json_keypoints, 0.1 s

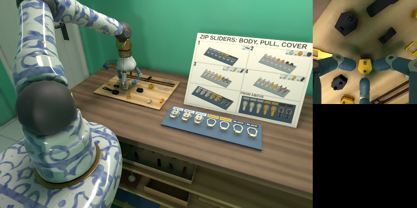R 559 112 24, 0 0 -100, 97 24 0, 32, tips 0 -24 132, 21 11 132, -21 12 132. Base. Camera -166 -344 496, 76 33 -57, 39 -92 -2
{"arm": {"points": [558.8, 112.4, 143.8, 533.5, 105.9, 23.8, 584.2, 118.7, 23.8], "thumb": [0.0, -24.3, 132.3], "index": [20.8, 11.4, 132.1], "middle": [-21.3, 11.8, 132.4]}, "base": [0.0, 0.0, 0.000]}

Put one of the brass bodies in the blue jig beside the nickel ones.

{"arm": {"points": [558.6, 112.4, 135.5, 533.4, 106.0, 15.4, 584.5, 118.8, 15.6], "thumb": [0.0, -24.2, 132.3], "index": [20.8, 11.5, 132.0], "middle": [-21.2, 11.8, 132.3]}}
